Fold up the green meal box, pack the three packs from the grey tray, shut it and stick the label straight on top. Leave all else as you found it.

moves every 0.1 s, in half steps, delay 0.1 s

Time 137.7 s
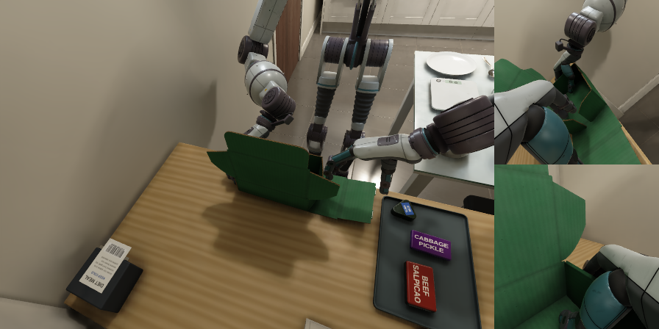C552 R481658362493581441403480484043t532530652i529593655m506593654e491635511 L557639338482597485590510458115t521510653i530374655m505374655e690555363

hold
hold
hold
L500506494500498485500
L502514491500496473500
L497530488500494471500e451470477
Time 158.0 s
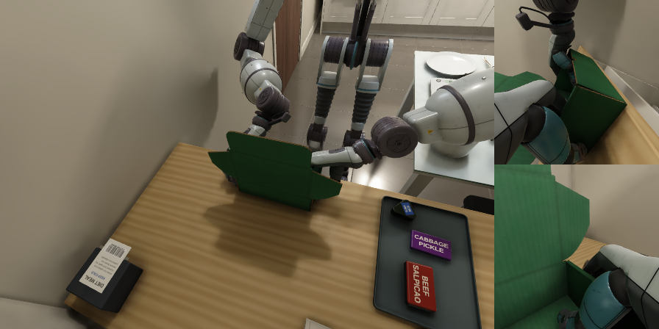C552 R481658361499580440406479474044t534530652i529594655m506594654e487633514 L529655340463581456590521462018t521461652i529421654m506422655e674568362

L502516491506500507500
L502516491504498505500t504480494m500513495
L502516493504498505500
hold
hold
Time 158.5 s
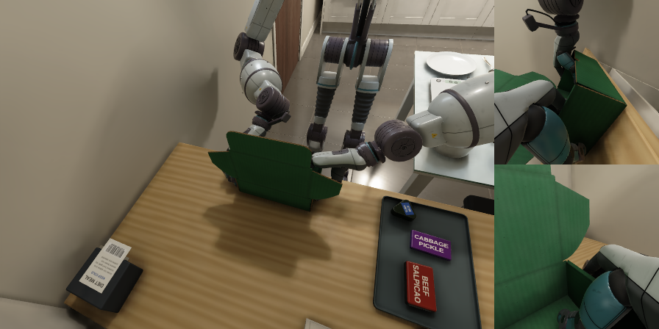C552 R481658361499580440406479474044t534530652i529594655m506594654e487633514 L530655340459581458589526463018t520460652i529421654m505421656e676570363

L500514492
hold
hold
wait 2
L500512492
L500510492
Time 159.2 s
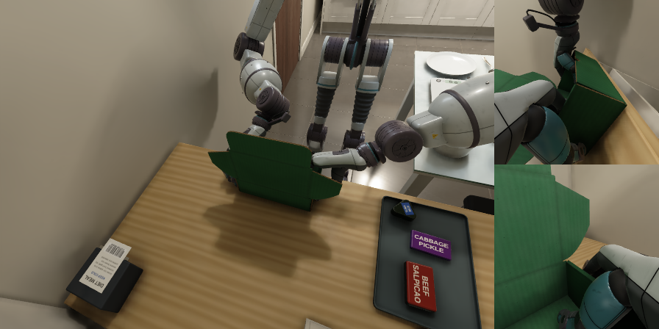C552 R481658361499580440406479474044t534530652i529594655m506594654e487633514 L530655340459581458589526463018t520459652i529421654m505421656e676570363

L500508492
L500506494t505482494m501514494
L498502494
L498502494
L498502494500500500500
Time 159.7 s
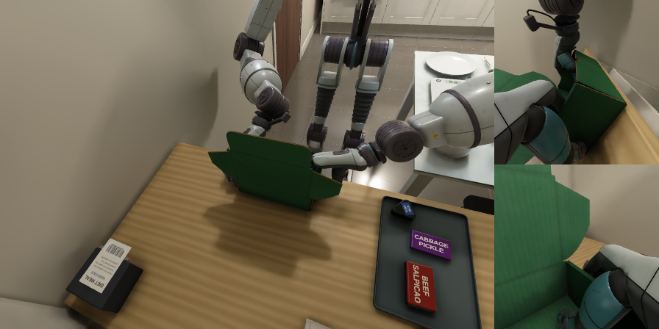C552 R481658361499580440406479474044t534529652i529594655m506593654e487633514 L530655340459581458589526463014t522458651i529425653m506424655e676569363

Lt503482494m501513495
hold
hold
Lt502481494i500508498
L498502499
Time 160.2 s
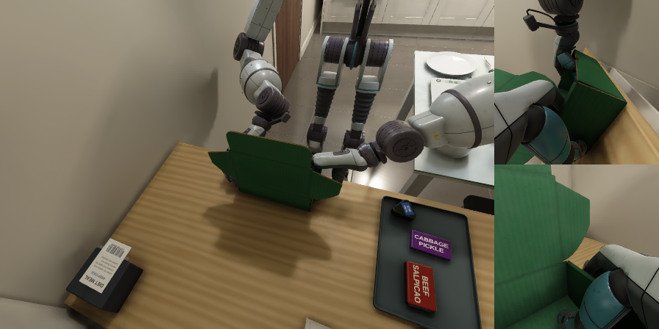C552 R481658361499580440406479474044t534529652i529593655m506593654e487633514 L530655340459581457589525463008t523457651i529429652m506427654e676569363

hold
Lt502481494i500506498m500511496
hold
L494504502496498501500
L493504504486496502500t501480493i500506498m500512495e522566533
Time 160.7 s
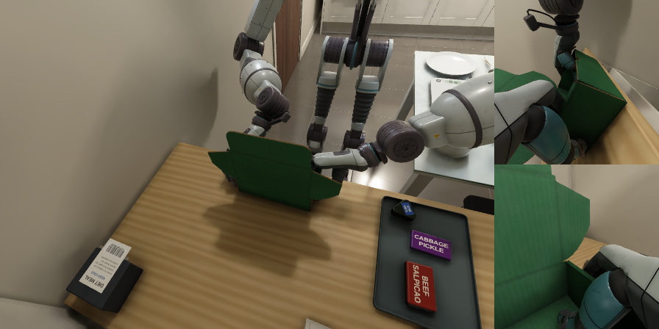C552 R481658361499580440406479474044t534529652i529593655m506593654e487633514 L530655339459581457589525463005t523456652i529431652m506429654e677570363

L496508507475494505500e534602557
L496510507467492508500e534620573
R499534498505500503500 L496510507463490509500e528622581
L493512506467492510500e520614582
L495512506473494508500e514598575
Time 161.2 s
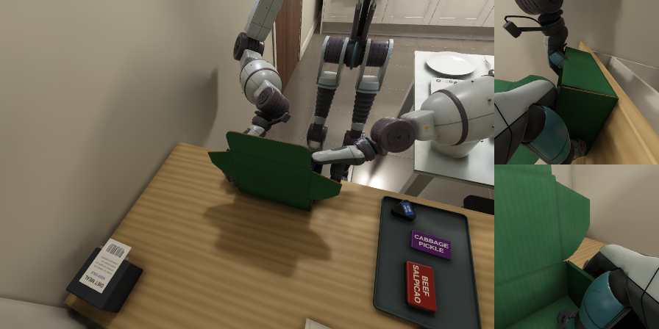C552 R481658361500580440406480473043t534529652i529593655m506593654e487633514 L530655340460567437591520462005t522456652i529432652m505429655e683593378

L495514504481494508500e509578564
L496516501485496506500e505562551
L496516501487498506500e504552543
hold
L494516502i500507497m501511495
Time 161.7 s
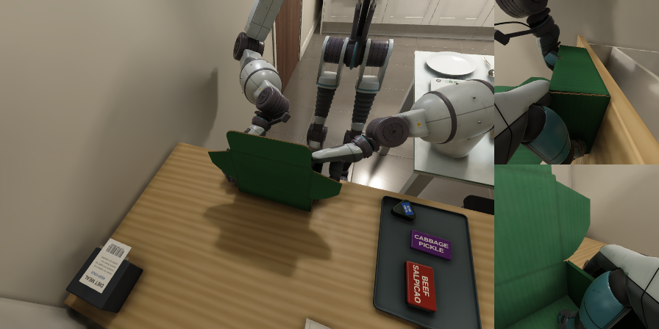C552 R481658361499580440406479474043t534530652i529593655m506593654e487633514 L530655340460561432591519463005t522456652i530432652m505429655e684599382

R499534496
hold
hold
R499506496505504503500t491491502e503502489 L494512502494502502500
R499474496506510500500 L494506502500504500500
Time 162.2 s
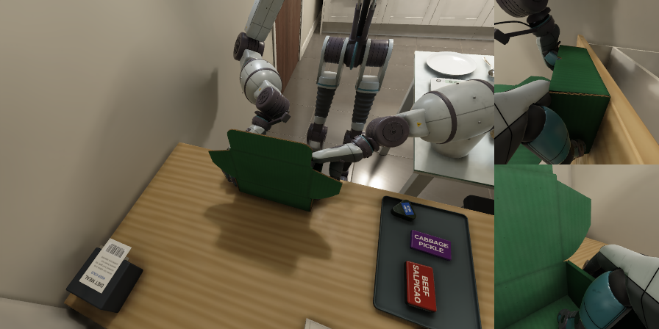C552 R481658361499580440406479474043t534530652i529594655m507594654e487633514 L531656340460561432591519464005t521456652i530432652m505428656e684598381

R498428492506516498500t491492501i501499499e505502461 L494502500506504498500
R502388491503518497500t492497500e506500444 L496498499510504497500
R513372488506518492500i501500500e508496422 L500498500
R532388480514514483500i500501500e517496401 L504504499
R558416458523500470500e526492376 L515508487i499511496m502509496
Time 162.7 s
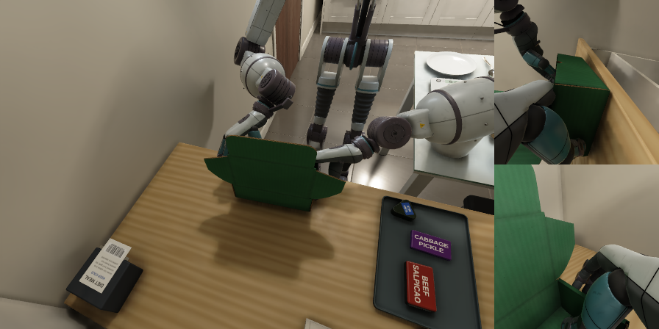C552 R481637359496582444402485486051t522522653i530593655m506593654e489633499 L530655340460567437591519462004t522454651i530430653m505430655e683591376

R582448440529488458500e534488361 L526506469502498499500
R584472440529484458500 L536508454
R567482453524488468500 L538508451502498499500
R536492475515492481500 L541504448
L541504455501498502500
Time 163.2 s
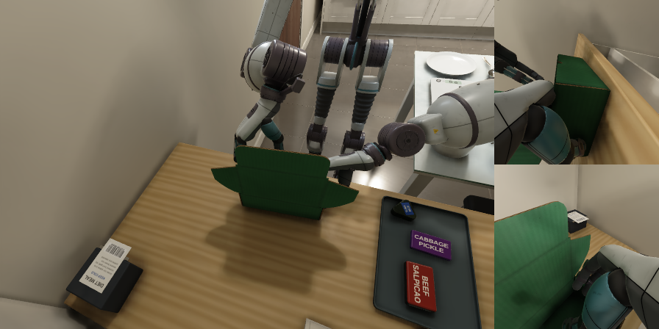C552 R500625347524589462404517479051t522522653i530593654m506593654e497631472 L537655330461567437591519463004t522454651i529430653m506430655e687585374

R501506504 L540504453
L538504453502496499500
L535502450
L532508459t500482493
L522508475500498500500
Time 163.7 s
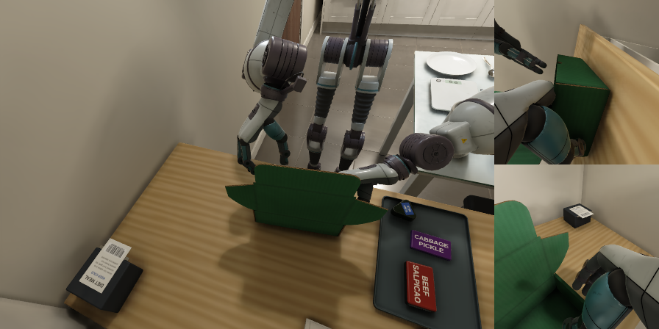C552 R501625347526589463404519478051t522522653i530593654m506593654e497630472 L546655319462567436592519465004t522454651i529430653m506430655e691578372

L508504493
hold
hold
hold
L500504500
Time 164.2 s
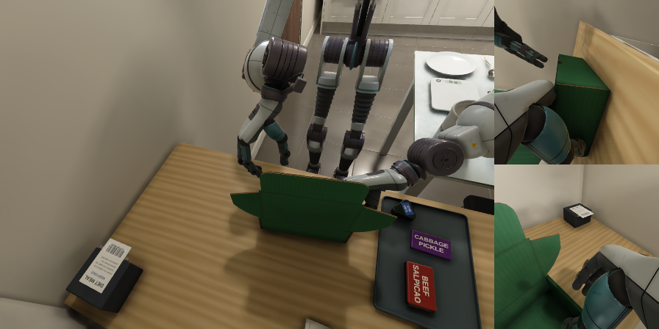C552 R500625347526589463404519478051t522522653i530593654m506593654e497630472 L548655316462567436592519466004t522454651i529430653m506430655e691578372

hold
R500506500
hold
hold
hold
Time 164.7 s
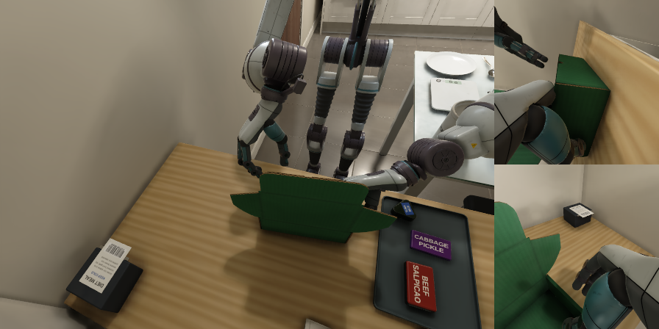C552 R500626347526589464404519478051t522522653i530593654m506593654e497631472 L548655316463567436592519466004t522454651i529430653m506430655e691578372

R500502500 L499502502499500490500
L497502503496502480500
L494500502496502474500
L496504501496500474500t500482493i500512495m500508496
L498502501499500482500
